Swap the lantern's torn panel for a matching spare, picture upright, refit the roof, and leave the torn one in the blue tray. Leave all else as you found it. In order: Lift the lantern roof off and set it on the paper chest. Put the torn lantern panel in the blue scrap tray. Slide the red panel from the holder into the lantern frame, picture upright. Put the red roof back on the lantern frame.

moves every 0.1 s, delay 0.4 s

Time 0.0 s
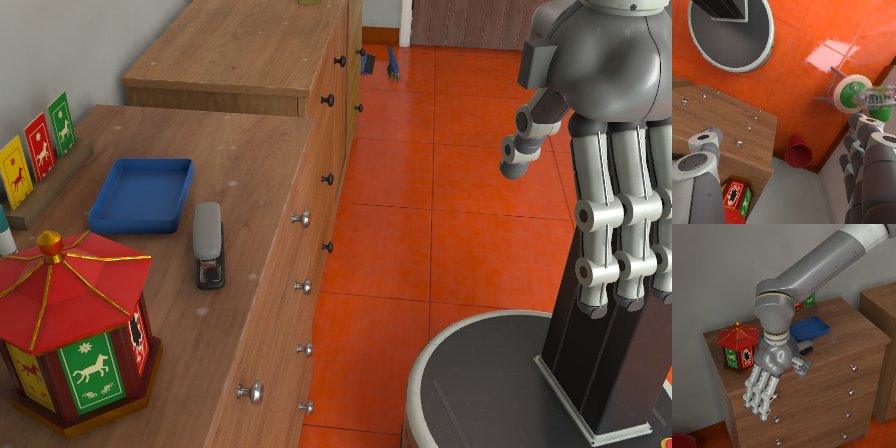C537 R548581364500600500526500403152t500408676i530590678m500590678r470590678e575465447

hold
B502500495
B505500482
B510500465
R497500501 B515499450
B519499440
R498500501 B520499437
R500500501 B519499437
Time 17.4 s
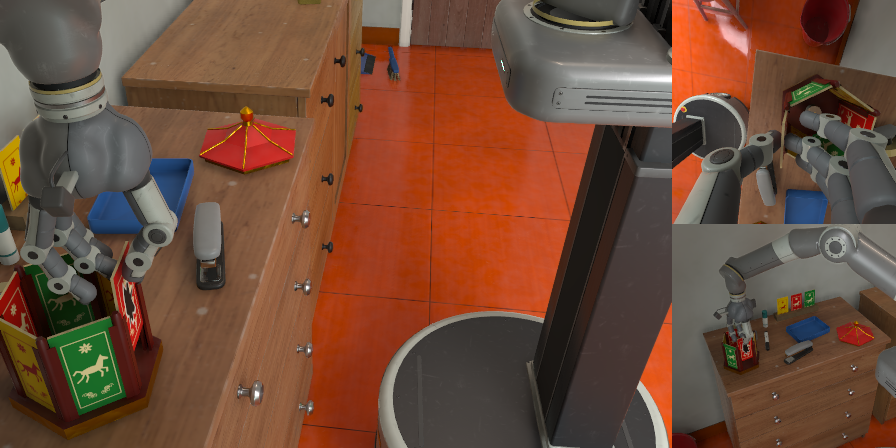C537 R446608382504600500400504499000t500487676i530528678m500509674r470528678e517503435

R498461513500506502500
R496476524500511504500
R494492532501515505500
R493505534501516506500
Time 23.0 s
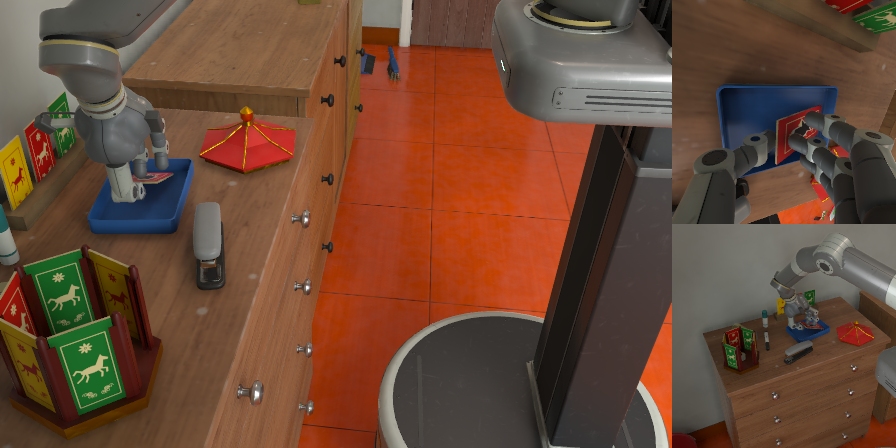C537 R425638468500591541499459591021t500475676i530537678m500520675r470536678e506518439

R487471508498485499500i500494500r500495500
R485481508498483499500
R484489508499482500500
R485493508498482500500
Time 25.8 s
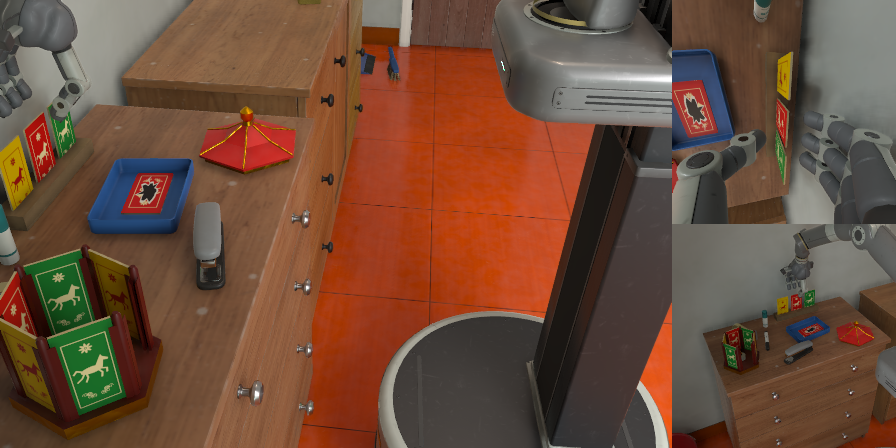C537 R387614483476597503404475513044t500465676i530533678m500533678r470533678e496513483

R500520500t500501500i500499500r500499500
R500517500t500504499i500498500m500498500r500497500
R500512500t500501500i500498500m500498500
R501507500t500503500i500499500m500499500r500499500
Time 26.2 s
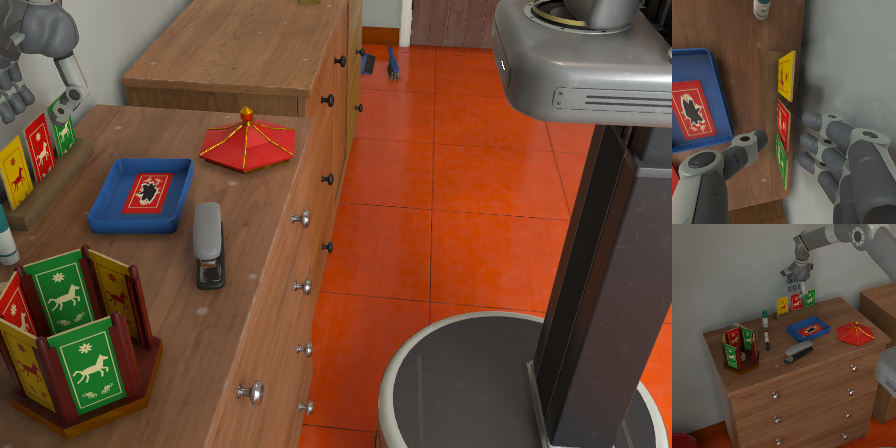C537 R387618483475597503404475513040t500467676i530531678m500531678r470531678e496514483

Rt500500501i500499500m500499500r500499500
Rt500502500i500499500m500499500r500498500
Rt500499500r500499500
Rt500504501m500497501
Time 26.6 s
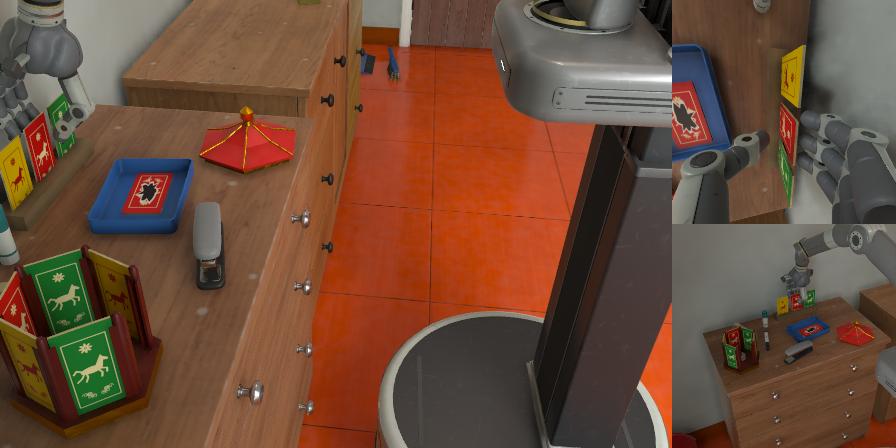C537 R387624483476597503404475513036t500470675i530529678m500529678r470529678e494518483

Rm500495499r500501500
Rm500494498
Rt500504501i500501500m500494498
Rt500504501m500495499
Rt500505501m500496500
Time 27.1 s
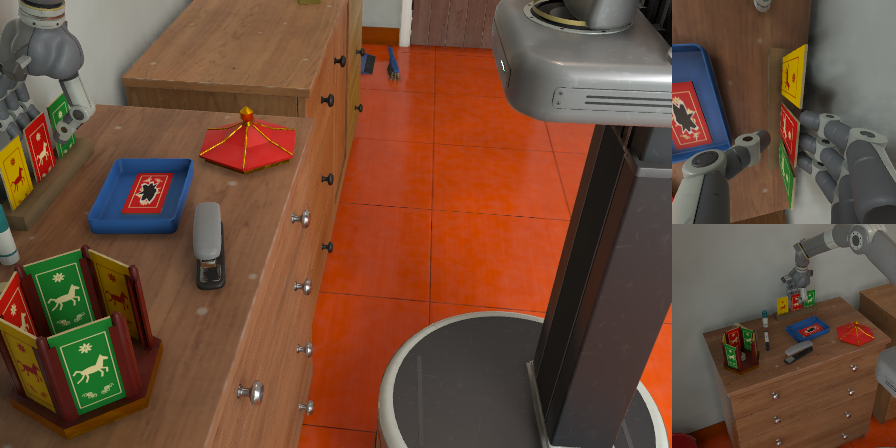C537 R387625483475597503404475513034t500471676i530528678m500528678r470527678e494518483

Rt500506500m500496500
Rt500507499m500496499
Rt500507499m500495499
Rt500507498m500495499
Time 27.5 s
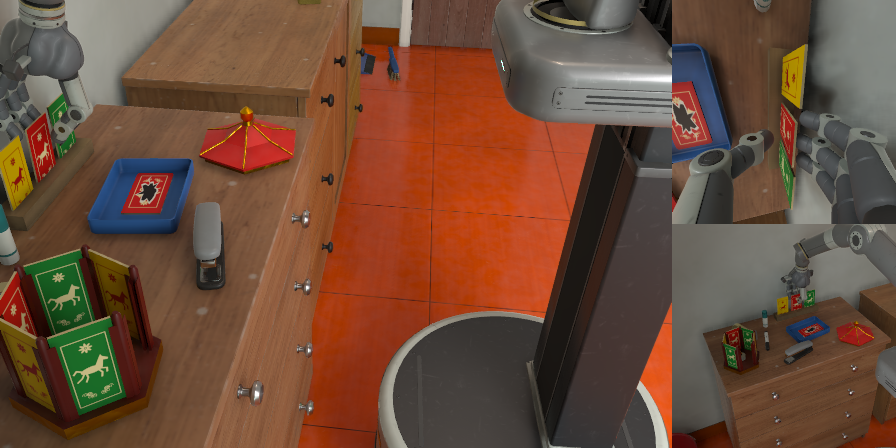C537 R387625483475597503404475513023t500475677i530528678m500521676r470528678e494518483

Rt500505499m500496499
Rm500496499
Rm500496499
Rt500501500m500496499
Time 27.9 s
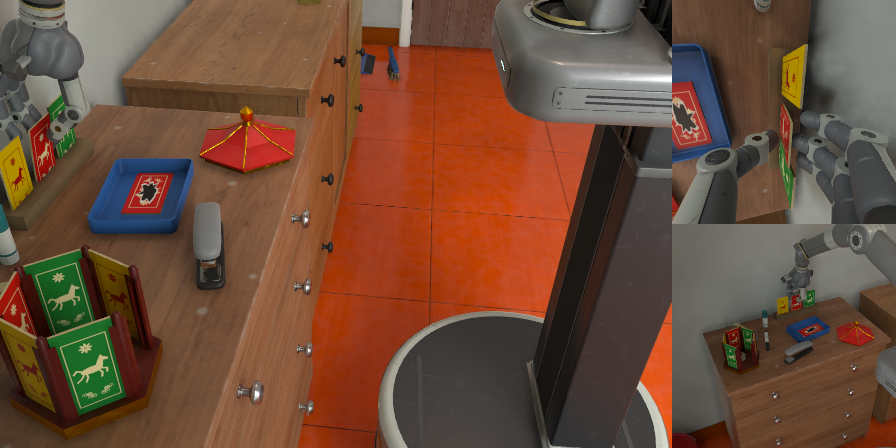C537 R387625483475597503404475513012t500482677i530528678m500517676r470528678e494518483

Rm500496499
R500496500m500496499
R500488500t500502500m500496499
R500479500m500496499
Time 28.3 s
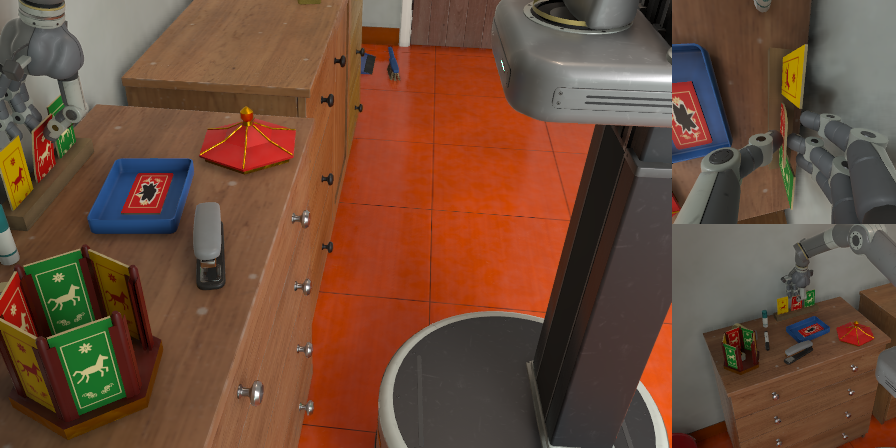C537 R387625483475597503404475513003t500487676i530528678m500512675r470528678e494518483

R500470500t500503499m500496499
R500461500t500504498m500495498
R500452501m500495498
R501447499t500504497m500494497
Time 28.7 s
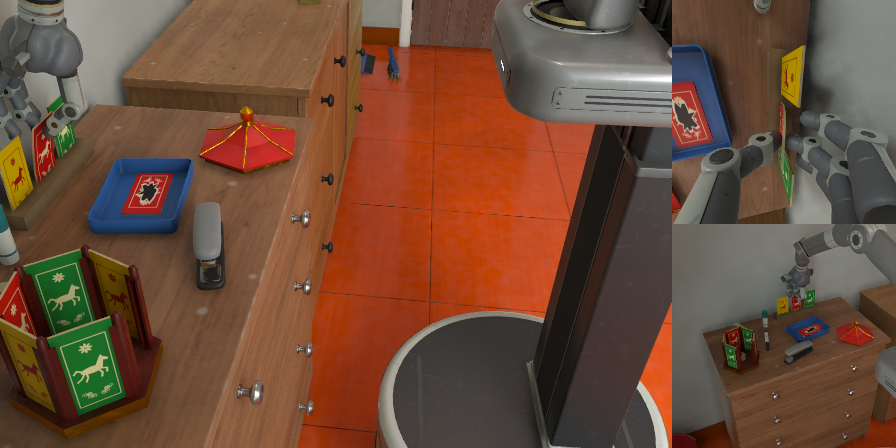C537 R387622483475597503404475513001t500486676i530528678m500510675r470528678e495516483

R503447495500499499500
R508453486500499498500
R515464473500499497500
R522477462500499496500
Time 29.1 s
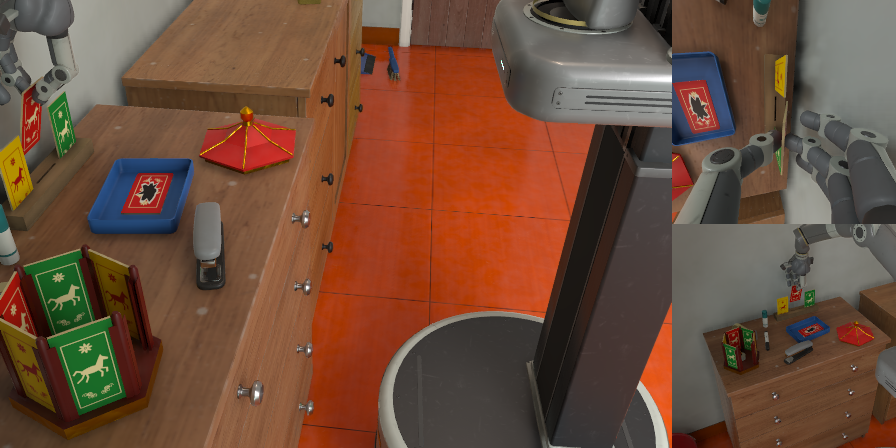C537 R387606483475597503404475513000t500487676i530528678m500510675r470528678e498509483

R525489455500498496500
R526496453499498496500
R527498453499498496500
R527498453500498496500
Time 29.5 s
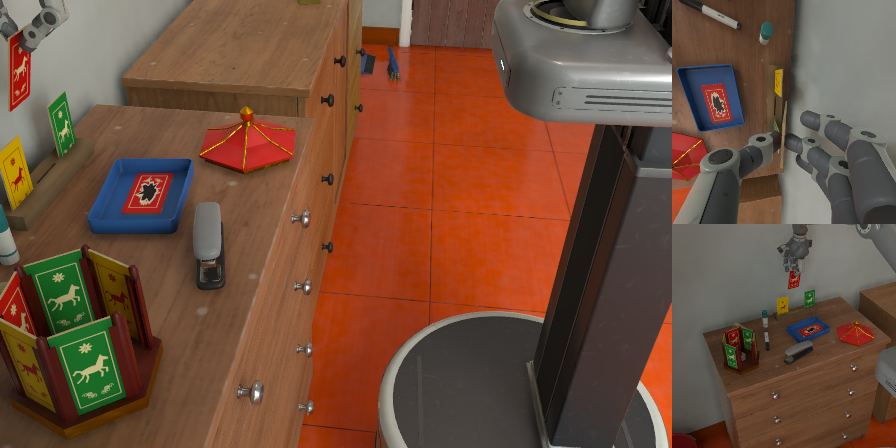C537 R391585477477597503403477512000t500487675i530529678m500509674r470528678e504500480

R527499453500498495500
R526498453500498495500
R526499454499498495500
R527498454499498496500
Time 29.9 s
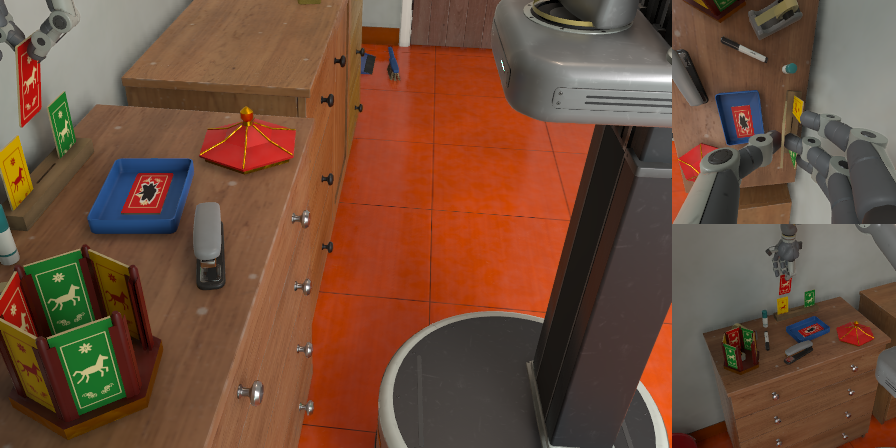C537 R402582456482598501402482509000t500487675i530529678m500509674r470528678e510492471

R527498453500498496500
R527498452500498495500
R526499453500498495500
R526498454500499496500
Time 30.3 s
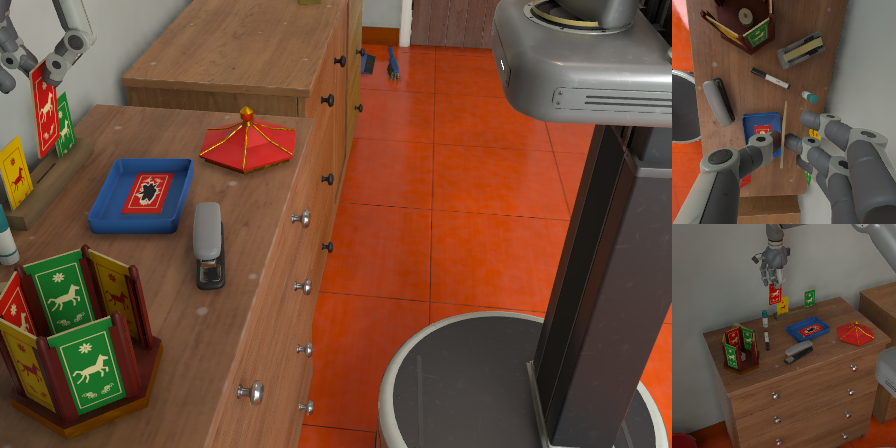C537 R415581436489599501401489506000t500487675i530529678m500509674r470528678e514489463

R527498453499498496500
R527498453499498496500
R526499454500498496500
R524504458500498496500
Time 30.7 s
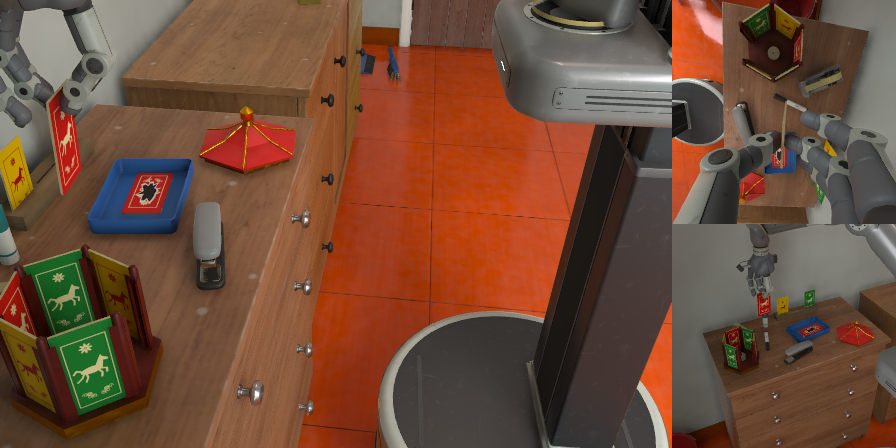C537 R427580415495600501400495503000t500487675i530529678m500509674r470528678e518489455

R520515466500499497500
R513521477499499498500
R506521488
R502515497
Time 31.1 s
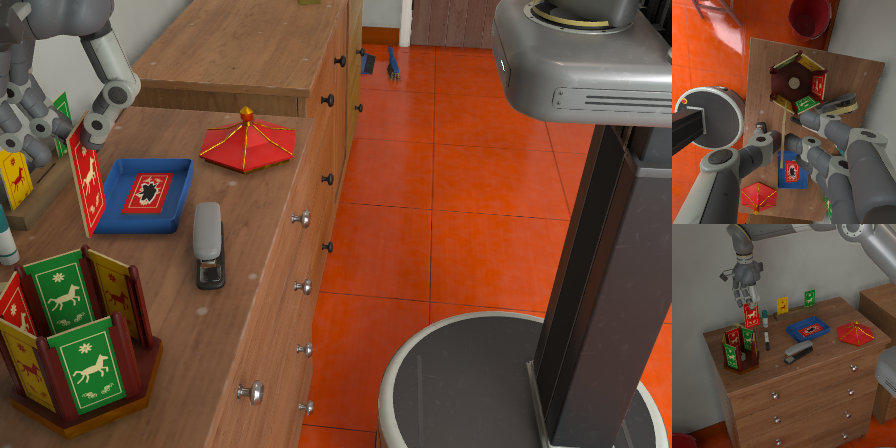C537 R439580394501600500400501501000t500487675i530529678m500509674r470528678e520491446

R501507500500500500500
hold
hold
hold
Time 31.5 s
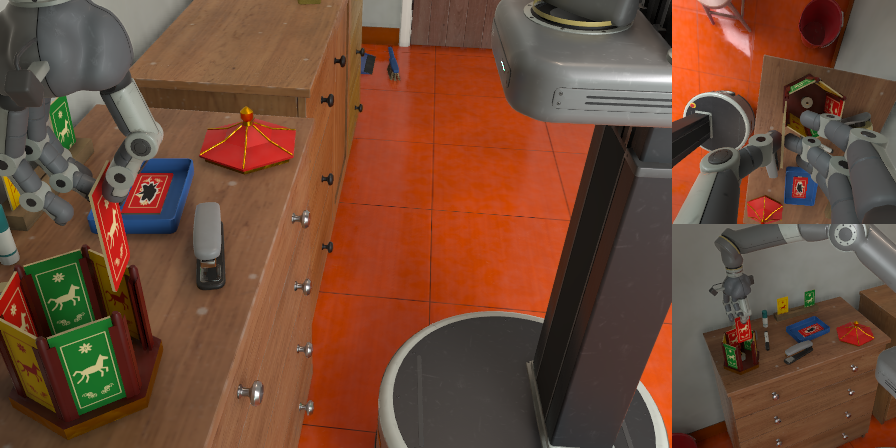C537 R445587383504600500400504499000t500487675i530529678m500509674r470528678e520495440

hold
R499503500
R499507500
R499510500
R500510500
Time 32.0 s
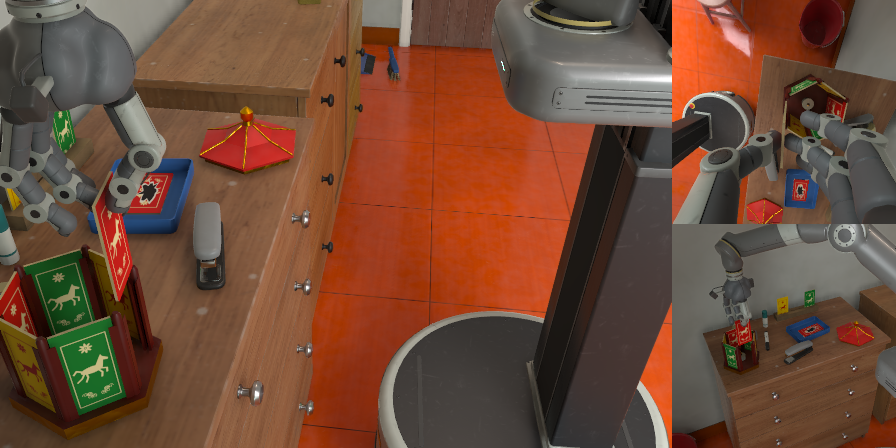C537 R445589382504600500400504499000t500487675i530529678m500509674r470528678e519496440

R500509500
R500508500
R500508500
R500507500
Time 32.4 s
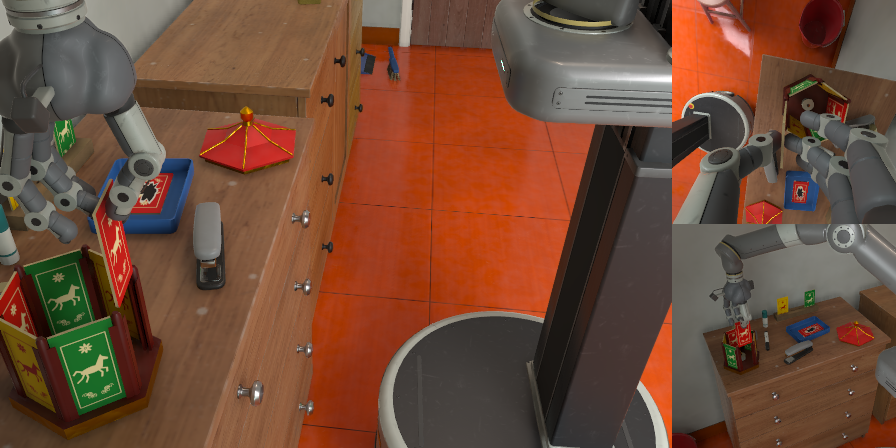C537 R445592382504600500400504499000t500487675i530529678m500509674r470528678e519497439

R500504500
hold
hold
R500506501
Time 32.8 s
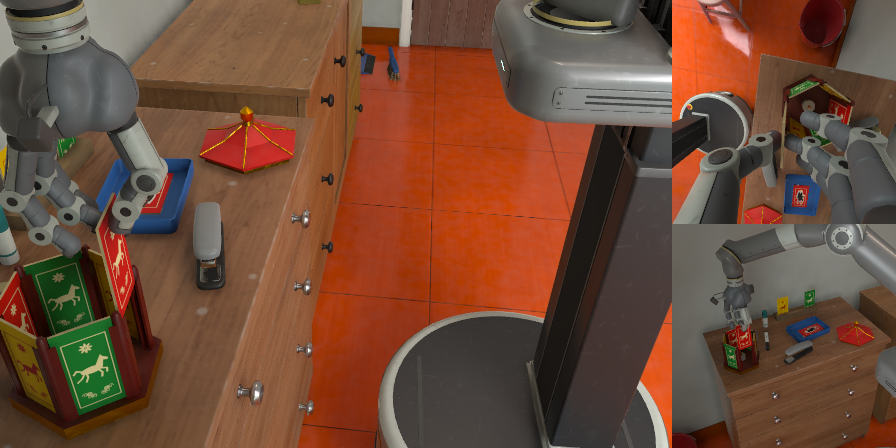C537 R445596382504600500400504499000t500487675i530529678m500509674r470528678e518498439

R500514501
R500522500
R500527500
R501530500
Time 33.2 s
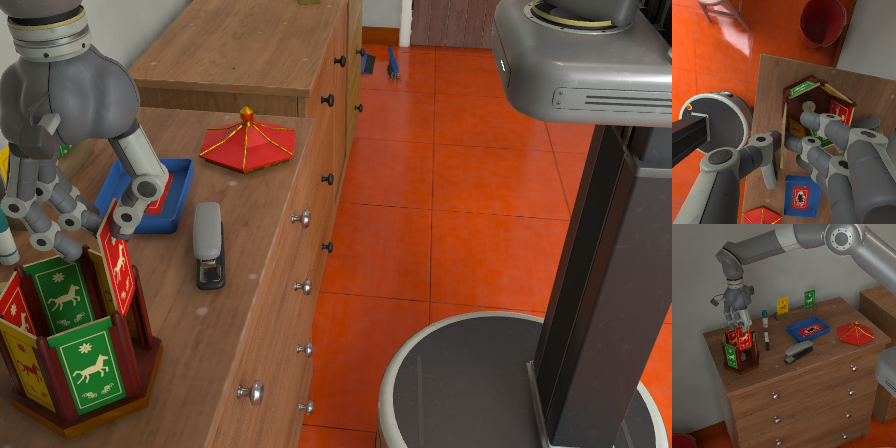C537 R445597382504600500400504499000t500487675i530529678m500509674r470528678e518499439

R500530500
R500527500
R500523500
R500516501
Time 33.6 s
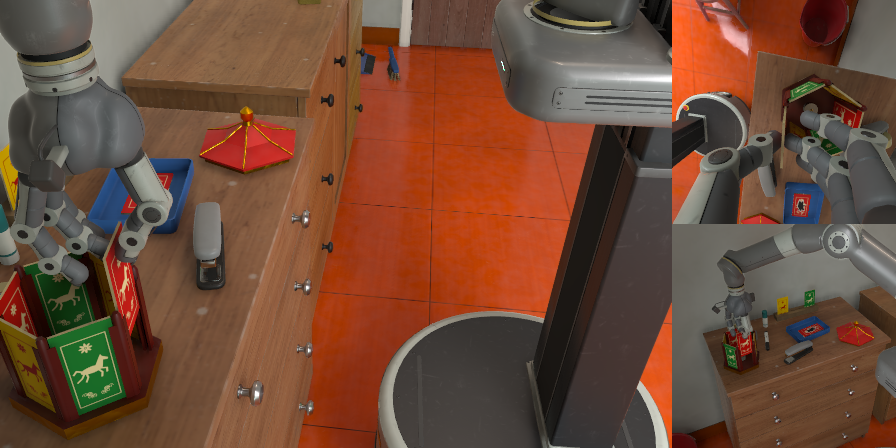C537 R445606382504600500400504499000t500487675i530529678m500509674r470528678e516502438

R500510501
R500505500
hold
hold
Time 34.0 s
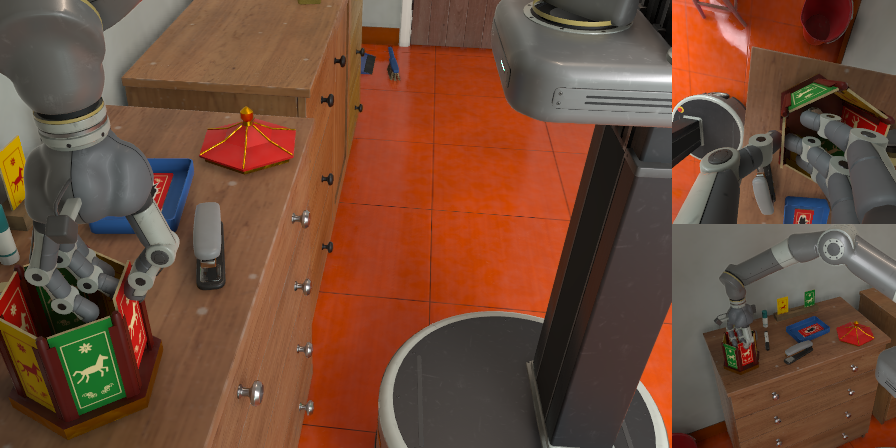C537 R445618382504600500400504499000t500487675i530529678m500509674r470528678e513507436

hold
Rt500500501m500497499
R500500501t500500501m500499500
R500501501t500499500i500501500m500501500r500501500
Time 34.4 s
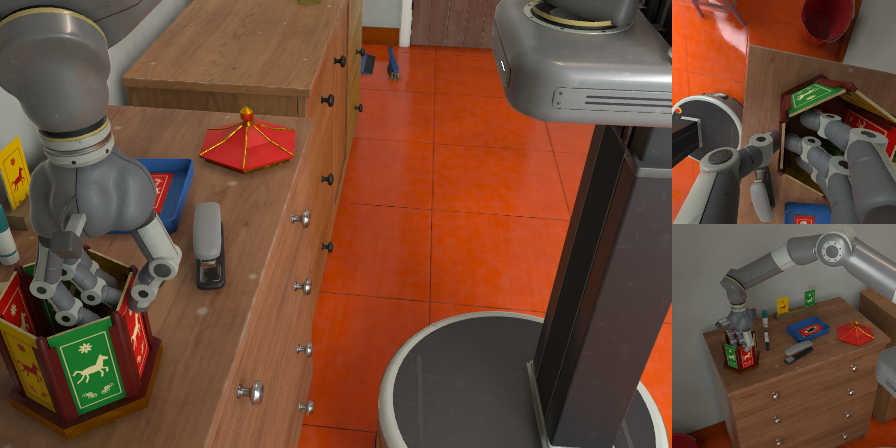C537 R445621382504600500400504499000t500487675i530529678m500509674r470528678e513508436

Rt500499499i500503500m500502500r500503500
R500500500t500497499i500504500m500504500r500504500
R500498500t500496499i500505500m500505500r500505500
R500491500t500481500i500512500m500517502r500511500
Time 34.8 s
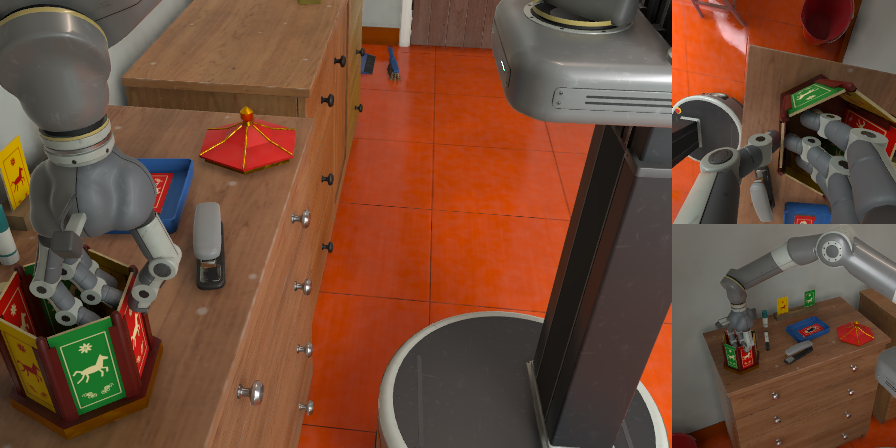C537 R445621382504600500400504499000t500486676i530529678m500509674r470528678e513508436

R500482500i500509500m500518503r500508500
R501470502t500485501i500504500m500516503r500504500
R501461506i500498500m500509502r500498500
R502463517i500495500r500495500
